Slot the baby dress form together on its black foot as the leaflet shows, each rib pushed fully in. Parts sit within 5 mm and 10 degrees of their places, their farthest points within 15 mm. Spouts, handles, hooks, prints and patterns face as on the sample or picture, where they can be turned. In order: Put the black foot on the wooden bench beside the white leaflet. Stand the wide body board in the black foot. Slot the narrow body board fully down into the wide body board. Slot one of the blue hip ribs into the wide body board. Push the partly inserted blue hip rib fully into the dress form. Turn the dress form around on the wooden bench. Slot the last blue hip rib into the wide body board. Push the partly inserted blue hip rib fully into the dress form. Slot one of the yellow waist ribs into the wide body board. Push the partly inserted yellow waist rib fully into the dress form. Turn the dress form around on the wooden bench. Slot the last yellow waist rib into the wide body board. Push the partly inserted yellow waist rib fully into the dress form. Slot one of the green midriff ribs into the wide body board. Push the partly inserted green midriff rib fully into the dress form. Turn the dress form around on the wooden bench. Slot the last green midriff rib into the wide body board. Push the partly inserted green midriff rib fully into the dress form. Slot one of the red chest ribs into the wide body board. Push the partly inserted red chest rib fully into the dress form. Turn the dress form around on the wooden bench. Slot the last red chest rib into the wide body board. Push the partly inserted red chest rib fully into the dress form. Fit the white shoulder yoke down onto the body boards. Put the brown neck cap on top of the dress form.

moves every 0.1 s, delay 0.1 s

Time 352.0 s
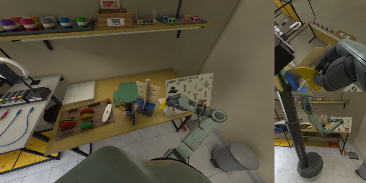C546 R552628348440562551436425515000t520549648i530567650m506565649r487552568e550656271 E551546

R482499519
R491500508
hold
hold
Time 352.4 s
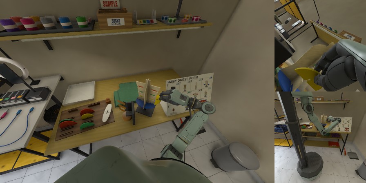C546 R546628355441562551434426513000t519549648i530566649m507566649r487552568e548656273 E551546

hold
R500500500500501502500
R500500499499503503500
R500500499498504504500
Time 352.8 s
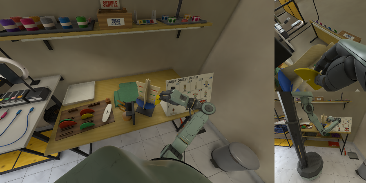C546 R546628355440561552436424515000t517549648i530566649m507567650r487552568e548657272 E551546

R499500498498504504500
R499500499498504504500
R500500499499503503500
R500500500500502502500
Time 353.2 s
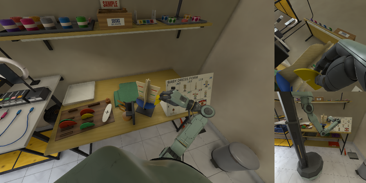C546 R545628354440559554442421521000t517549647i530566649m507567650r487552568e546658269 E551546

hold
Rt503528487m500484492
hold
hold
R499501500499501501500
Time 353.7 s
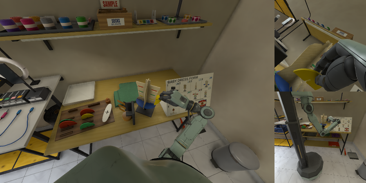C546 R545628354440558555443421521000t517549647i530566649m507567650r487552568e545659269 E551546

R498502500499502502500
R498502500499503502500
R498502500499503502500
R497503500499502502500
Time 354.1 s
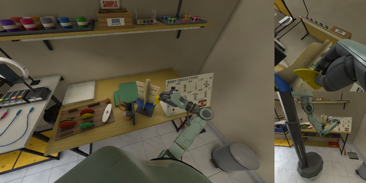C546 R545629354440557556446420525000t517549647i530566649m507567650r487552568e543660267 E551546

R496504501500502502500
R494505503
R492506503t504528488
R491506504499500499500
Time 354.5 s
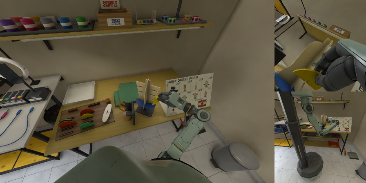C546 R542631355440556557448419526000t517549647i530566649m507567650r487552568e540661266 E551546

R491506504
R494504502499500499500
hold
hold
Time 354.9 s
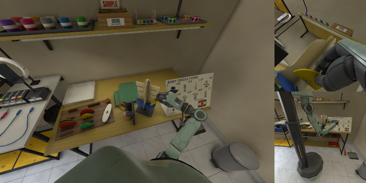C546 R540633356441558556447420527000t517549648i530565649m507567650r487552568e539662266 E551546

Rt505529487
R499500501
R498501502
R496503502501500501500
R495505502
R495505502501500502500
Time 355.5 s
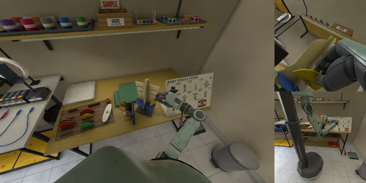C546 R539634357441557557447419526000t517548648i530565649m507567650r487552568e538662265 E551546

R497504502503500507500
R499504501505500512500
R500506500506500514500
R500507500506500514500t506528487m500483491
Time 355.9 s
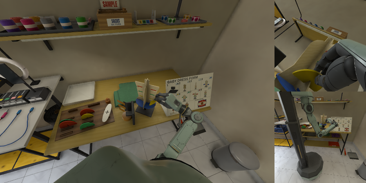C546 R538634357433544560460411521000t517549648i530565649m507567650r487552568e535664262 E551546

R500508500506500514500
R500508500506500514500
R499509501506500514500
R499509501506500514500
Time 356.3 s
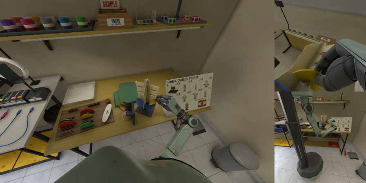C546 R539636357426523563480403512000t517549647i530565649m508568650r487552568e532665260 E551546

R498509501506500514500
R497508502506500514500
R497508502505500514500t507527488
R497508502506500514500
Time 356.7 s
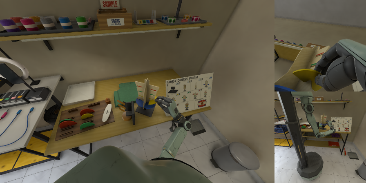C546 R539638357424501565501400503000t517549647i530565649m508567650r487552568e529666258 E551546

R496508501506500514500
R497508501505500513500
R499508501503500508500
R500508500
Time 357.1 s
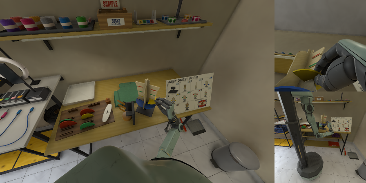C546 R539641357425483564518402496000t518549647i530566649m508567650r487552568e527666259 E551546

R502503499499500498500t507527488m498482490
R505497499498500496500
R504497499498500497500
R503498499m502485492
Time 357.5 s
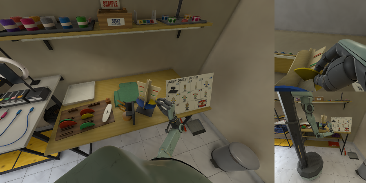C546 R540641356425487564515401497000t519548648i530566650m504565649r487552568e528666258 E551546

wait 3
Rt503522491i498488495m500489494
Rt501508497i499496498m500496498
Rt500499500i500501500m500501500
hold
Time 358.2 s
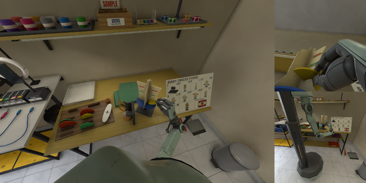C546 R540641356425487564515401498000t520547648i530566649m506566650r487552568e528666258 E551546

Ri500501500m500501500
Rt500500499i500501500m500501500
Rt500498500i500503500m499503500
Rt500495500i500505500m500505500r500498503
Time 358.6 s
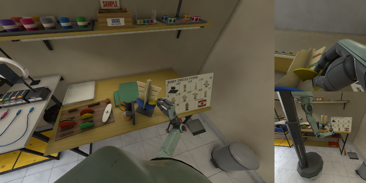C546 R541640356425487564515401497004t520545648i530568650m506568650r487552568e528666258 E551546

Rt500494500i500504500m501504500r500497507
Rt500496500m502503500r500497508
R500500500t500496501r500498507
R505501498r500499505
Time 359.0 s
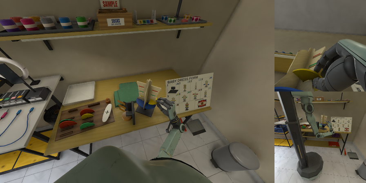C546 R541640356425487564515401497012t519541648i530572650m507572650r487549575e528666258 E551546

R511501496
R515500494500499497500t500499500r500500502
R517499493500499494500t500503500m500499500
R514499495499499494500t500506500i500496500m500495500
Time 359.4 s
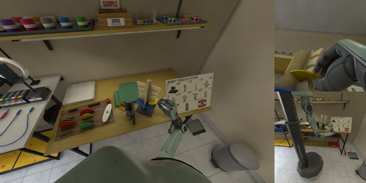C546 R546641354424489564512401497015t519538649i530572650m508573650r487548579e532665260 E551546

R510499496499499495500
R505499498500499497500t500505500i500496500m500495500
R500499500t500505500i500496500m500495500
R493499503t500505500i500496500m500495500
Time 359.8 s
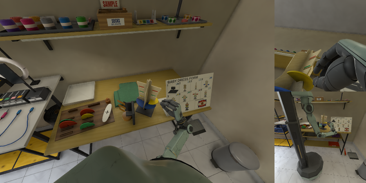C546 R549640353423494563506400498004t519545649i530568650m508567650r487548579e535664261 E551546

R484499507t500505500i500496500m500495500
R469496514499500497500i500496500
R458494518498500495500t501508497i499497499m500496498r500500499
R470496512t501509497i499496499m500495498r500501497
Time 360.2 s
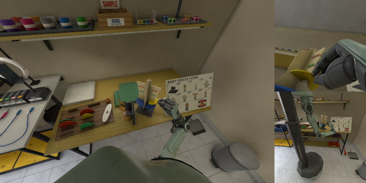C546 R539639357422497563503400499000t519549649i531564650m508563650r487548579e530666260 E551546

R490500504t502506498i499497499m500496498
R514507494500500502500
R530509488501500504500r500500499
R523505490
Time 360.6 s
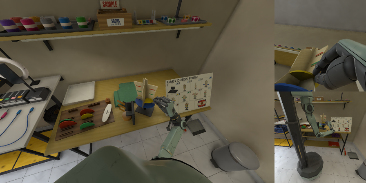C546 R540640356422497563504400499000t519551648i530563650m508563650r487549576e531665260 E551546

R510501495501500501500t501506498m500496498r500500499
Rt501508498i500497499m499495498
Rt501509497m499495497r500500499
Ri499496498m499494497r500500499
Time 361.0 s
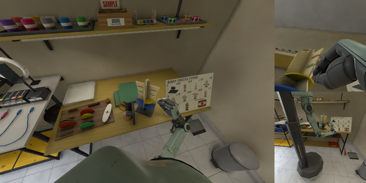C546 R544640355422494563506400498000t519552648i530563650m508563650r487549576e532665261 E551546

Rm500495497r500500499
Rt502511496i499495498m500494497
R501500500t501504499i500498500m500497499r500500497
Rt501502499i500499500m500498499
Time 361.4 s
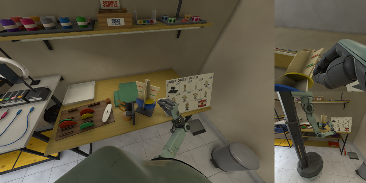C546 R544640355422494563505400498000t519552648i531563649m508562650r487549574e532665261 E551546

Rt501501499i500499500m499498499r500501498
Ri500500499r500501500
Rt501503499r500500501
Ri499499499
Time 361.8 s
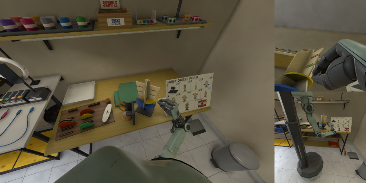C546 R544640355422494563506400498000t519551648i531563649m507562650r487550572e532665261 E551546

Ri499499500
R504497498m501497499
R511493494500501499500
R514490489501503496500
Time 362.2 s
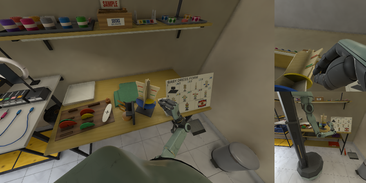C546 R547639353423495563505400498000t519551648i530563650m508562650r487549573e533665260 E551546

R512488485503505491500
R505488484504506487500
R497491485504507485500m499498499
R491493488504508484500
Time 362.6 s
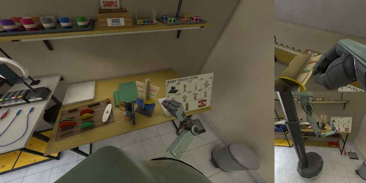C546 R549635347429505570487401494000t520551648i530563650m509562650r487549573e533666257 E551546

R489494489504508484500
R488496490504508484500
R487496490504508484500
R486496491504508484500
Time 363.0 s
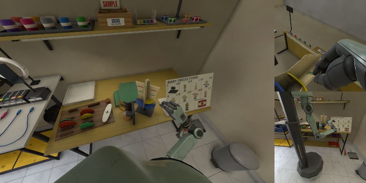C546 R545633343442517579461408491000t520551648i530563650m508562650r487549573e528668251 E551546

R486496492504507485500
R486497492504507485500
R485498492504508484500
R484497493504508484500
